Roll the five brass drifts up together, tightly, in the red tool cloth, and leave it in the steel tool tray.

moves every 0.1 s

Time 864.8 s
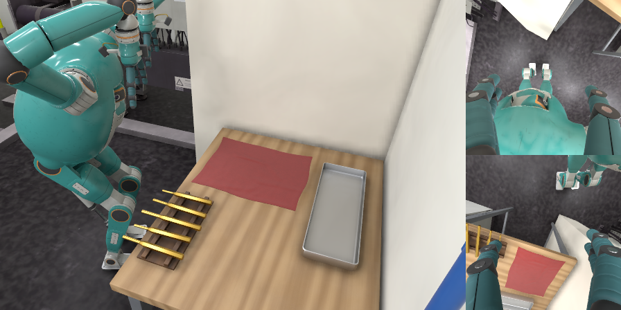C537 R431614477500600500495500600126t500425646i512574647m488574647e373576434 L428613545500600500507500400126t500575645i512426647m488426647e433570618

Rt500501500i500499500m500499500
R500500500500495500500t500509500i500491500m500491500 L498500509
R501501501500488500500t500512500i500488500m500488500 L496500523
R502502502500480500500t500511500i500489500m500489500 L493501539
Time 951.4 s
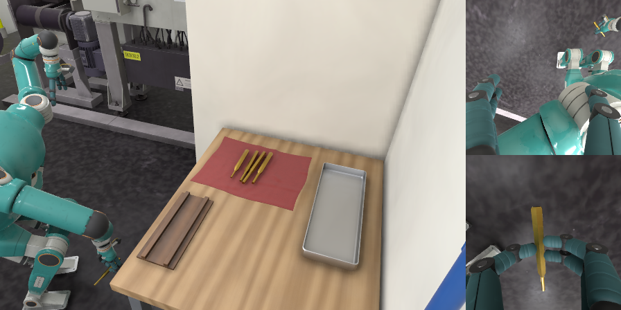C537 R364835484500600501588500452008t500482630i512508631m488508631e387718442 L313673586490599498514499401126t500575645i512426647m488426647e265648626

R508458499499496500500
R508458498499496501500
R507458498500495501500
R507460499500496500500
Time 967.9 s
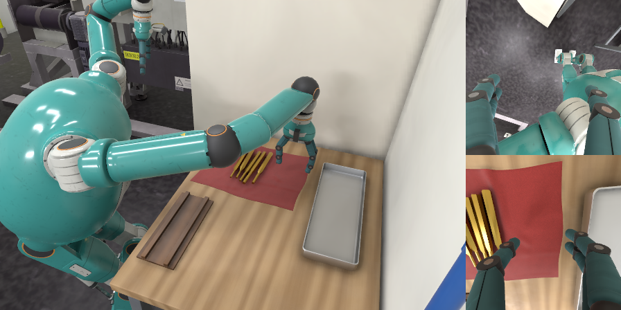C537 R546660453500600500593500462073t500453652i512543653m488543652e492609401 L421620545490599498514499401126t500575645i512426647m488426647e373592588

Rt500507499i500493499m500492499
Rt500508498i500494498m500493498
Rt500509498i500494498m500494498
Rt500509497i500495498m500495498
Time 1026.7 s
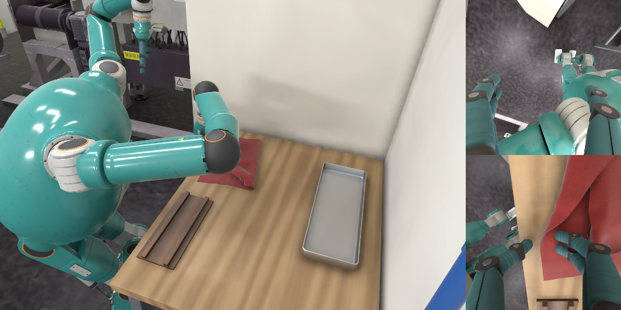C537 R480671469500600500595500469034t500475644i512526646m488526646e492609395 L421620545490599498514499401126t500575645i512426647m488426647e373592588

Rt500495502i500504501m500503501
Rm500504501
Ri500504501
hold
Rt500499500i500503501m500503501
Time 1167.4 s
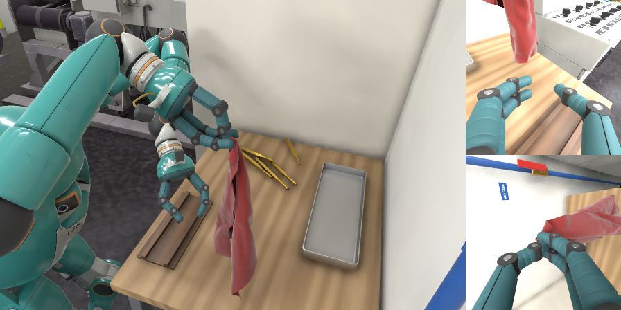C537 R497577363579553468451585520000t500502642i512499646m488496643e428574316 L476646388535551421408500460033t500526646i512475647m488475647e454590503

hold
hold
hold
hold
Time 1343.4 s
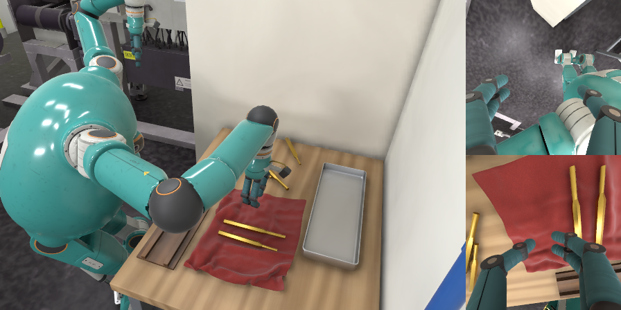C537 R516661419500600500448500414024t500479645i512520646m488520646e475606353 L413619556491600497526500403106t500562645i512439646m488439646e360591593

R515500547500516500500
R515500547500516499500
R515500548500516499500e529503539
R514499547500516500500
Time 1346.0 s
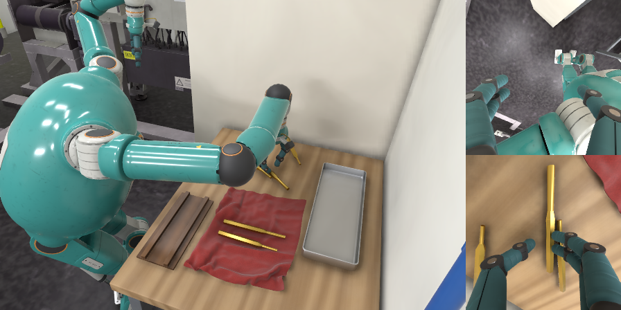C537 R530669461500600500415500447025t500479646i512521647m488520646e500615392 L413619556491600497526499403106t500562645i512439646m488439646e360591593

R504502503
R504504502
R503505502
R500500500
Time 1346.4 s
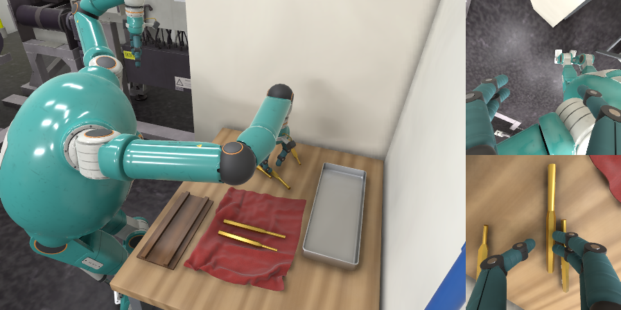C537 R531669462500600500415500447026t500479646i512522647m488521646e500615394 L413619556491600497526499403106t500562645i512439646m488439646e360591593

hold
Ri500499500
Ri500499500
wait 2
R503501501i500498500m500499501
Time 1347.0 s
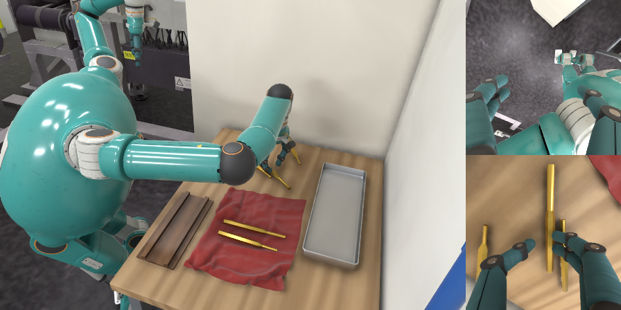C537 R531669461500600500415500447025t500479646i512521647m488521646e500615393 L413619556491600497526499403106t500562645i512439646m488439646e360591593

R504501502
R505501503
R506501504i500499500
R506502504
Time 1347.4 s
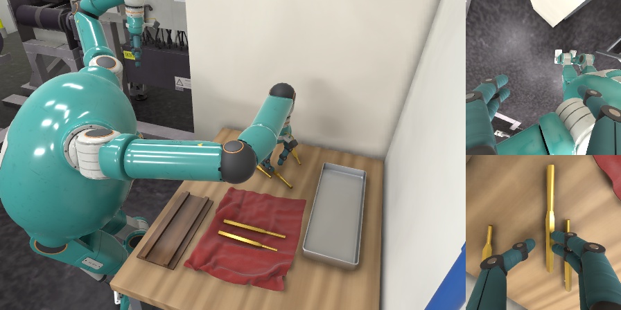C537 R533669462500600500415500447025t500479646i512520647m488521647e501615395 L413619556491600497526499403106t500562645i512439646m488439646e360591593

R505502504
R504502503m500499499
hold
R499502499
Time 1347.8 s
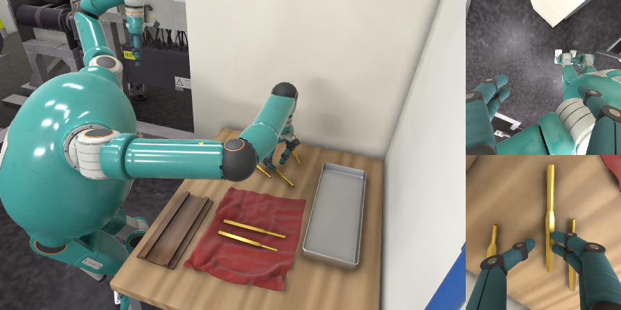C537 R534669463500600500415500447025t500479646i512520646m488520647e501615397 L413619556491600497526499403106t500562645i512439646m488439646e360591593

R497501498
R497501498
R498500499
R499500499i500501500m500501500
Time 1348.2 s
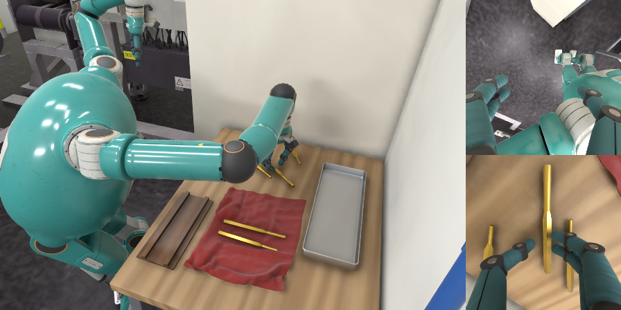C537 R533669463500600500415500447024t500479646i512519646m488520646e501615395 L413619556491600497526499403106t500562645i512439646m488439646e360591593

hold
hold
hold
R500502501
R500504501
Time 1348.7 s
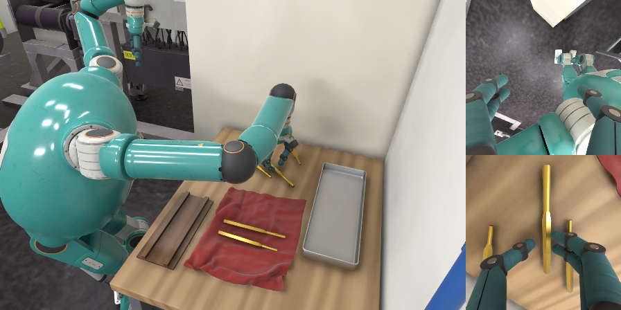C537 R533669463500600500415500447025t500479646i512520647m488521646e501615395 L413619556491600497526499403106t500562645i512439646m488439646e360591593

R501505501
R501504500
R500503500
hold
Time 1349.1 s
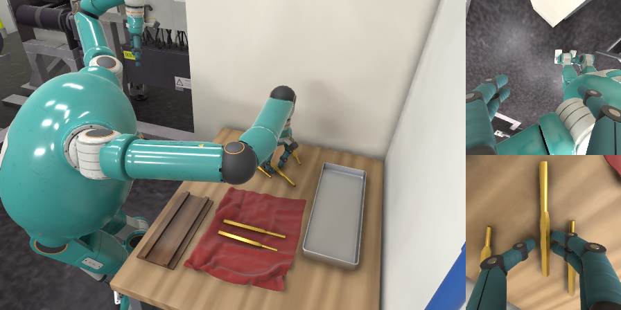C537 R533671463500600500415500447025t500479646i512521647m488521646e501616395 L413619556491600497526499403106t500562645i512439646m488439646e360591593

hold
hold
Rt500505500i500495500m500495500
R500502500
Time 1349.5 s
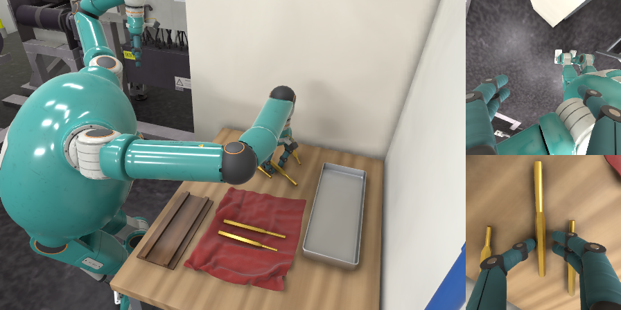C537 R533671463500600500415500447024t500479646i512520647m488520646e501616395 L413619556491600497526499403106t500562645i512439646m488439646e360591593

Rt500505500i500495500
Rt500501500i500495500m500495500
R499501499t500499500i500495500m500495500
Ri500495500m500495500
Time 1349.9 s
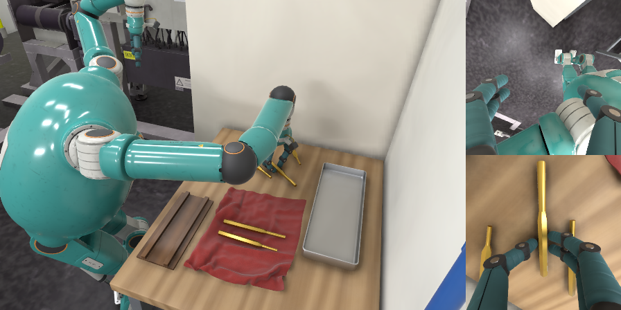C537 R533671463500600500415500447016t500482646i512514647m488514647e501616395 L413619556491600497526499403106t500562645i512439646m488439646e360591593

Ri500495500m500495500
Ri500495500m500495500
Ri500499500m500495500
Rt500502500i500498500m500499500
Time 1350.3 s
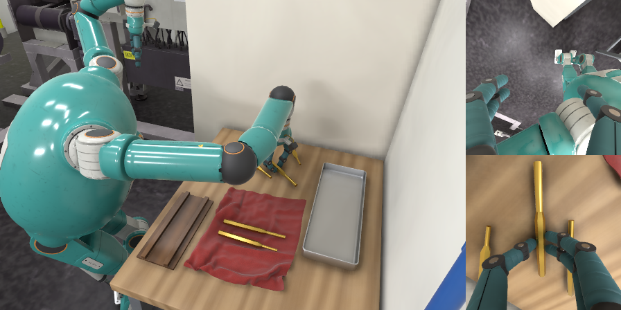C537 R533671463500600500415500447013t500480646i512511647m488510647e501616395 L413619556491600497526499403106t500562645i512439646m488439646e360591593

R501502500t500512496i500492497m500493497
Rt500520491i500485493m500487493
R501501500t500525488i500481491m500482491
hold
Ri500481491
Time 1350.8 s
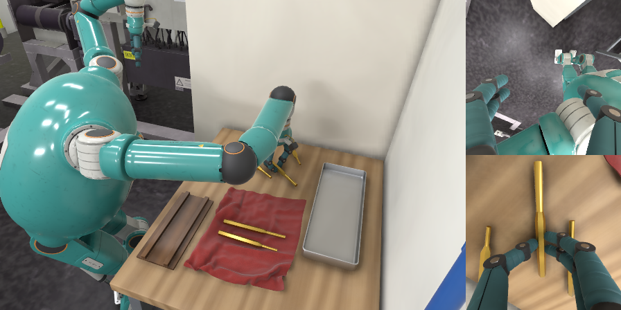C537 R533671463500600500415500447009t500483645i512509646m488509646e501616395 L413619556491600497526499403106t500562645i512439646m488439646e360591593

R500501500
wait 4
R500502500
hold
hold
R500500500
R500497500
R500494500
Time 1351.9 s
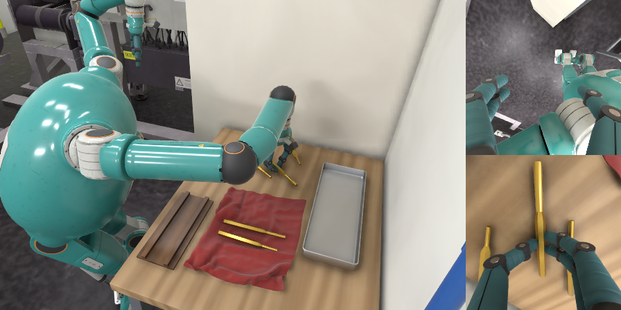C537 R533671463500600500415500447009t500483645i512509646m488509646e501616395 L413619556491600497526499403106t500562645i512439646m488439646e360591593

R500491500
R500490500
R500489501
R500490501
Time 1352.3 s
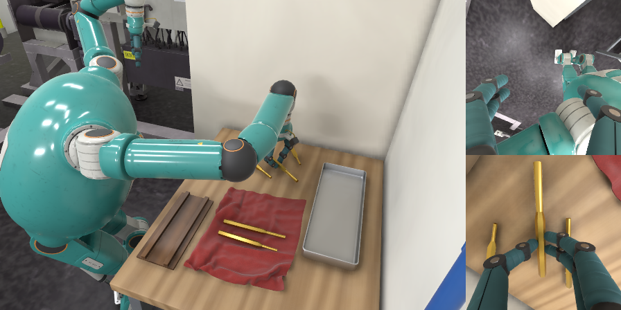C537 R533667463500600500415500447009t500483645i512509646m488509646e501614396 L413619556491600497526499403106t500562645i512439646m488439646e360591593

R500492500
R500495500
hold
hold
hold
